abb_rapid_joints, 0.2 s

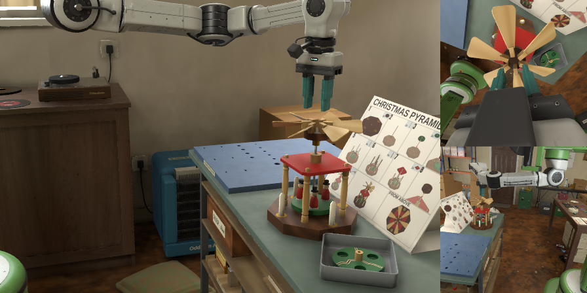R joints -34 81 74 71 -76 -102 -90, 908 -27 301, 0 0 -100, 83 -56 0, 35. Torso joints 437. Base. Camera 752 -1243 571, -5 95 -30, 100 6 1
MoveAbsJ [-34.2,80.7,74.1,70.8,-75.7,-101.7,-89.6], vmax, fine, tool0;
g_MoveTo 35.2;
Set_torso [436.5];
Set_base [0.0,0.0,0.0];

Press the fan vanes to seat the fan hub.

MoveAbsJ [-36.7,85.4,75.7,75.7,-81.8,-102.7,-93.3], vmax, fine, tool0;
g_MoveTo 72.2;
Set_torso [434.6];
Set_base [0.2,0.1,0.0];
